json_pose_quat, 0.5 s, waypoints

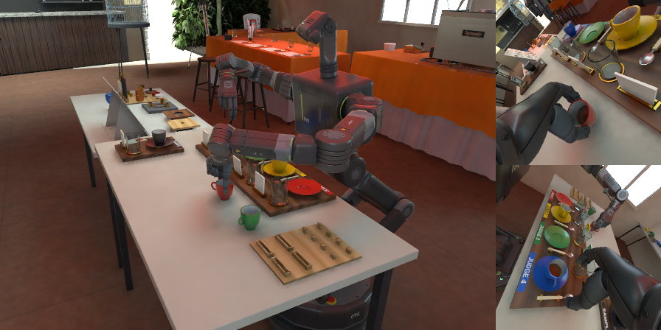R 302 -298 153, -1 0 -100, 36 93 0, 74, tips 14 2 124, 24 91 125, 6 92 126, -10 41 66, -21 39 59. L 519 104 49, 1 0 -100, 33 95 0, 50, tips 15 -14 124, 24 -79 125, 6 -78 125, -10 -40 62, -21 -40 56. Base. Camera 976 1143 622, -42 -81 -40, -89 46 1
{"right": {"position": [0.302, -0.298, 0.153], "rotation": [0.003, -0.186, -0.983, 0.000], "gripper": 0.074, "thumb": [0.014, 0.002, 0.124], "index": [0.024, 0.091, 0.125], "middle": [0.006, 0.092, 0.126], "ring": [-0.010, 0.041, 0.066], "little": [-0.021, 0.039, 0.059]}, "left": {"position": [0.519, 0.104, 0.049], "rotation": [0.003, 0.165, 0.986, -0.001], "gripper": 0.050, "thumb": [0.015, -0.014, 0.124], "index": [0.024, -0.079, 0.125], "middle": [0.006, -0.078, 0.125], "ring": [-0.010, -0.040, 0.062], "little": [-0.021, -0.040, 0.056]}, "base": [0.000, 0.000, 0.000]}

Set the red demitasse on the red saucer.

{"right": {"thumb": [0.015, 0.002, 0.124]}, "left": {"position": [0.518, 0.105, 0.061], "gripper": 0.035, "thumb": [0.016, -0.025, 0.123], "index": [0.023, -0.072, 0.125], "middle": [0.006, -0.071, 0.123], "ring": [-0.010, -0.041, 0.057], "little": [-0.021, -0.041, 0.052]}}
